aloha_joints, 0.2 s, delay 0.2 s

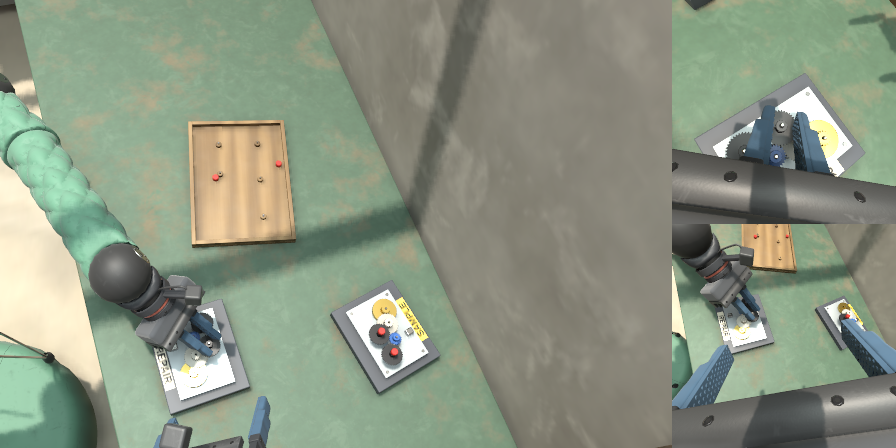R joints -19 51 29 142 -96 75 -49, 501 -382 322, 49 56 -67, 87 -30 39, 110. L joints 35 17 -72 117 -160 69 29, 555 -225 77, 40 -55 -74, -81 -58 0, 20. Torso joints 810. Camera 461 -499 1143, 34 31 -89, 85 -50 15
[0.609, 0.304, -1.264, 2.034, -2.790, 1.206, 0.506, 0.18, -0.335, 0.894, 0.514, 2.471, -1.684, 1.302, -0.856, 1.00, 0.810]

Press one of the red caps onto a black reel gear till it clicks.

[0.655, 0.356, -1.203, 2.086, -2.729, 1.246, 0.522, 0.26, -0.334, 0.895, 0.513, 2.471, -1.684, 1.302, -0.855, 1.00, 0.809]
